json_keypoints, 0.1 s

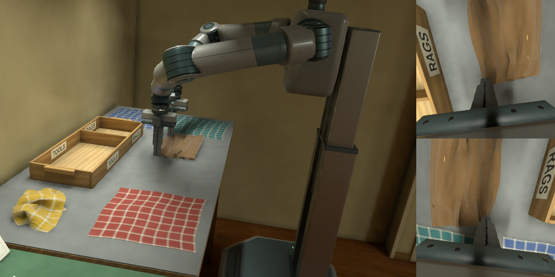R 582 -121 13, 0 0 -100, 100 -1 0, 2. L 584 119 13, 0 0 -100, -100 1 0, 2. Base. Camera 253 1526 604, 9 -94 -34, -99 -13 10
{"right": {"points": [582.2, -121.3, 133.3, 571.1, -121.2, 13.3, 593.4, -121.3, 13.3]}, "left": {"points": [583.6, 119.4, 133.3, 573.0, 119.0, 13.2, 595.1, 118.9, 13.3]}, "base": [0.0, 0.0, 0.000]}

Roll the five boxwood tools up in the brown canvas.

{"right": {"points": [579.1, -121.6, 132.4, 567.2, -121.6, 12.3, 591.0, -121.7, 12.4]}, "left": {"points": [580.4, 119.8, 131.3, 568.6, 119.5, 11.3, 592.1, 119.3, 11.3]}}
